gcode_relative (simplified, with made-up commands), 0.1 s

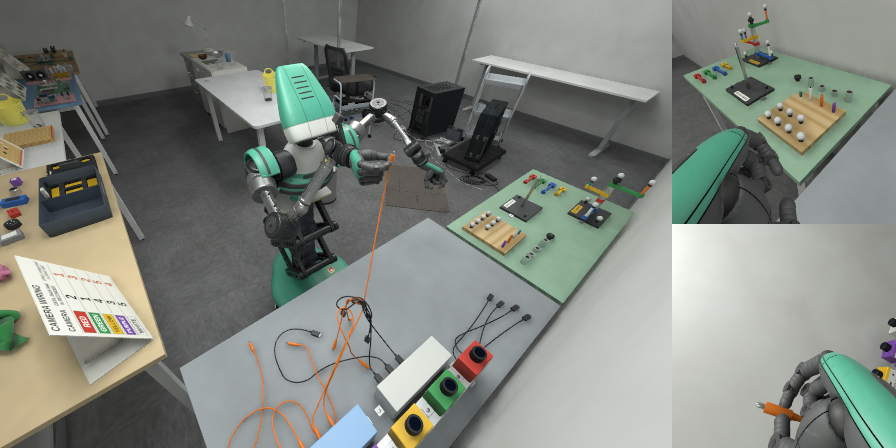R 619 -77 1395, 83 52 19, 53 -85 0, 0, tips 18 35 107, 20 55 108, 7 45 62, -10 43 56, -22 42 51. L 441 470 991, 44 -20 -88, -42 -91 0, 14, tips 17 -27 107, 17 -68 108, 6 -43 74, -10 -40 66, -21 -39 59. Base. Camera 1018 -560 1748, -58 45 -68, 60 80 2

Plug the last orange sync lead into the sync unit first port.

T1 G91 G1 X-0.8 Y0.2 Z2.1 A0.0 B0.1 C0.2 S0.0
